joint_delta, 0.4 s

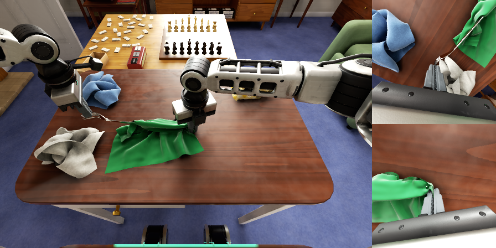R joints 73 18 -93 92 73 -82 55, 417 -22 814, 0 1 -100, 35 -94 0, 3. L joints 101 58 -118 103 92 -71 -27, 433 295 872, 0 0 -100, -94 -34 0, 2. Torso joints 398. Base. Head 0 54. Camera 112 0 1261, 58 0 -81, 0 -100 0

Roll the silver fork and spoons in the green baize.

R498499497496496502500497 L502514505475509491446498 B500500500 E501501
